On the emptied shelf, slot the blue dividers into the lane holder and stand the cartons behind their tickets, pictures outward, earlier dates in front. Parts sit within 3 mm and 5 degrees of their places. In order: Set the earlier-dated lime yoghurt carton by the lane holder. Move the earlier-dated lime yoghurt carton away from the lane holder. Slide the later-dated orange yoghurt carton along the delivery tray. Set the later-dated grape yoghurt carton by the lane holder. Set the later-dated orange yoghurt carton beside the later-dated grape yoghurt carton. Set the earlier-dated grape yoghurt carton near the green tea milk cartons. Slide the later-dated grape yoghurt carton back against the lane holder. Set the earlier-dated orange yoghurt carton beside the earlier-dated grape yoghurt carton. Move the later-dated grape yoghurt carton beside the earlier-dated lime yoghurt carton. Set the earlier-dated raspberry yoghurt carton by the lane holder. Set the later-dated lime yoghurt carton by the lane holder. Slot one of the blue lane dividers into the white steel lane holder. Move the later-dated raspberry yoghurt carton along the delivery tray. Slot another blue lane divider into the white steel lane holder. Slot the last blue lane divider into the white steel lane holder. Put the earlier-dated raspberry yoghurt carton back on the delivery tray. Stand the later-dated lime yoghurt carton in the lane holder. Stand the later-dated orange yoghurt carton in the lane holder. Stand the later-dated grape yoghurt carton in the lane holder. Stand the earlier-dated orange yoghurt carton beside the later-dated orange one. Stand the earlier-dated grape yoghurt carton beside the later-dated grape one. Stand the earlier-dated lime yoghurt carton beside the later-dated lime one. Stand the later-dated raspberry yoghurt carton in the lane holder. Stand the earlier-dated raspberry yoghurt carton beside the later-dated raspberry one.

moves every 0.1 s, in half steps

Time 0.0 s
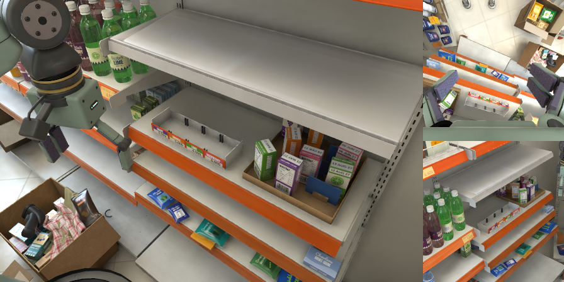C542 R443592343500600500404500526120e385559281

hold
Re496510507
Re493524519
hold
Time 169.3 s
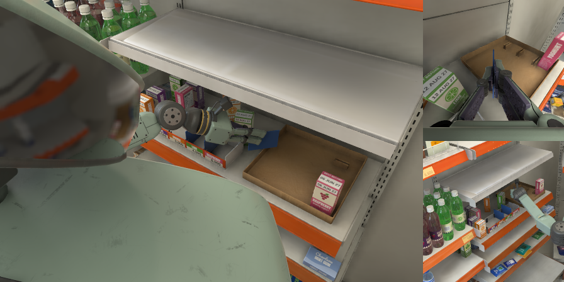C542 R521638409589542516518500402002e391623350

R393478531500460502500e442444413
R396476536498462501500e456442423
R398474546498464501500e464440429
R400476553500466502500e477446443
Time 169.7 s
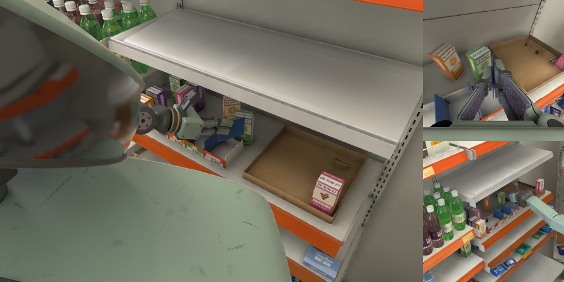C542 R499633416581543539544499410002e381612334

R400480561499464504500e482450450
R401488564499466504500e487456460
R405502565497466503500e495458472
R407512567497468503500e499460481
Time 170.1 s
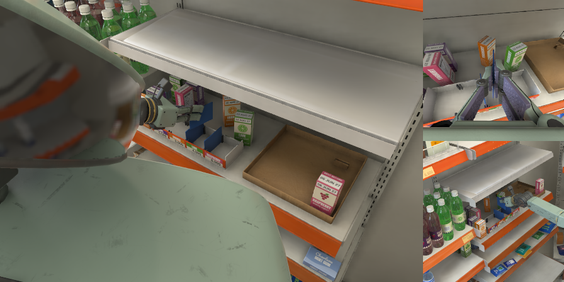C542 R479630429569546557564500423002e378603326

R412524564498468501500e502464490
R424534555500472502500
R447540540500480502500
R469536525500488502500
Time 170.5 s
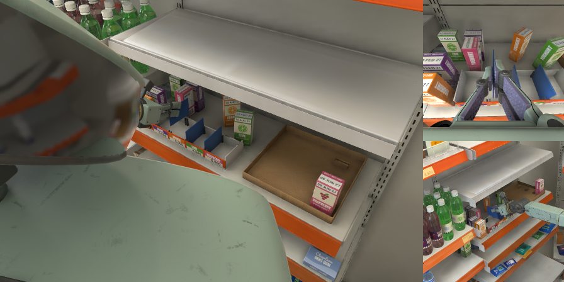C542 R464637441556547568577500436002e379598325

R487520509
R495506503
R500500500
hold
R502502500
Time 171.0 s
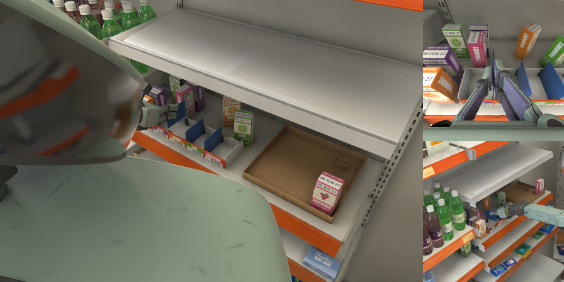C542 R462639442555547569579500438002e379597325

R502506500
R500508500
R500512500
R501512502
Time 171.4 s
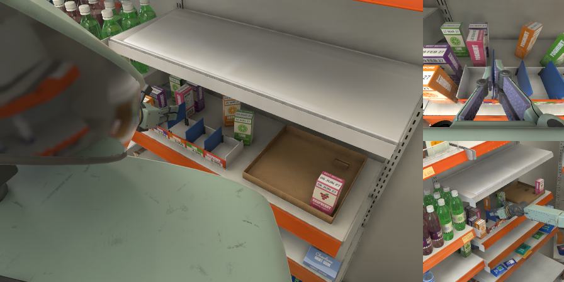C542 R462641442555547569578500438002e379598325

R505508505
R503504505
R501506502502500499500
R500510500505500495500
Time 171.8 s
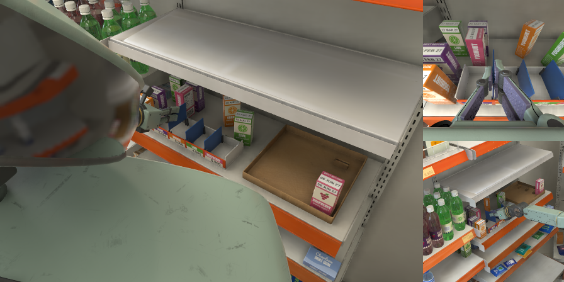C542 R463642442555547569578500438002e379598326

R498514500508500494500
R498518500508500494500
R500524500
R500524500
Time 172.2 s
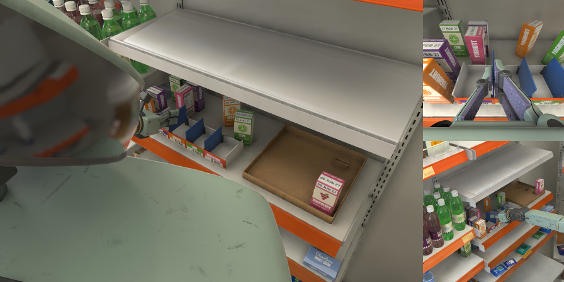C542 R462645442557542571578500438002e378603324

R500524500
R500520500e498506500
R498516500e501500502
R498508500e500502500
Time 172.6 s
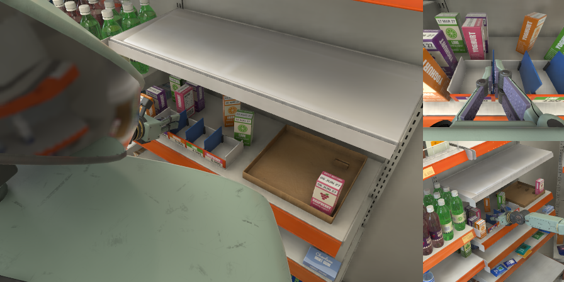C542 R462649442557541571578500438002e378605325

Re500504500
R500502500
hold
hold
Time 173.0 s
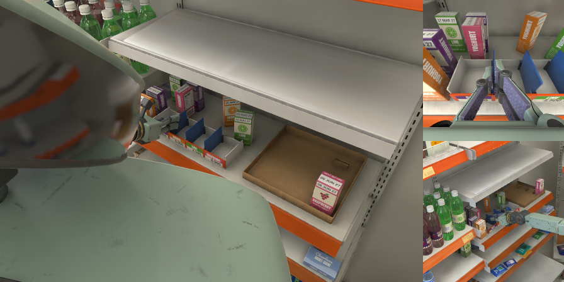C542 R462649442557541571578500438002e378605325

R500502500500500500510
R500502500500500500508
hold
hold
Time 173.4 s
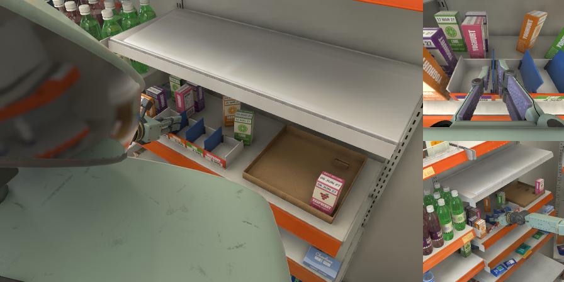C542 R462650442557541571578500438014e378605325

R495496495
R484488482
R473476468
R466466456
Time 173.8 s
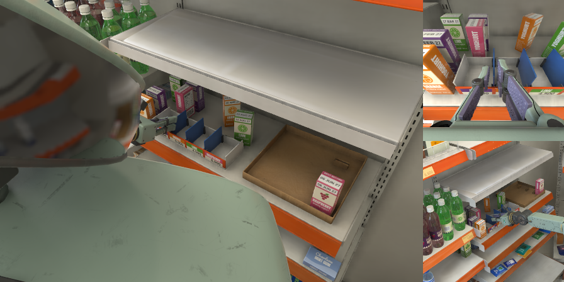C542 R458646437556541571578500438014e377603320

R467462461500500500534
R476460482503500497500
R491460512505500495500
R506460549508500494500
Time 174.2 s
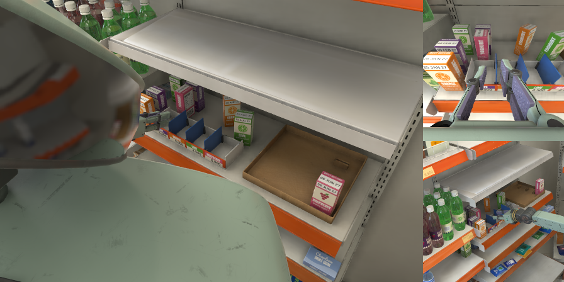C542 R454638435557538573579500438031e375606312

R521462580510500492500
R530474594510500492500
R531488590510500492500
R525500572
